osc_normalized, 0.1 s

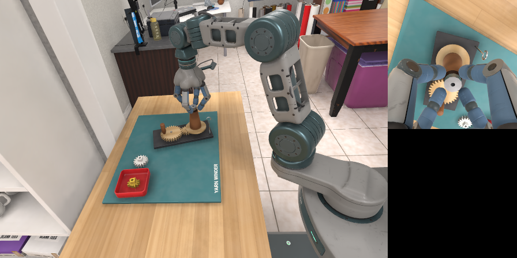R 501 -334 145, 0 0 -100, 30 95 0, 35, tips 0 -27 157, 27 0 157, 0 27 157, -27 0 158. Base. Camera 414 386 607, 10 -78 -62, -99 -5 -10

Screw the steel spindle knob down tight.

[-0.003, 0.004, -0.001, -0.006, 0.006, 0.330, 0.57, 0.000, 0.000, 0.000, 0.000, 0.000, 0.000, 0.000, 0.000, 0.000, 0.000, 0.000, 0.000, 0.000, 0.000, 0.000]
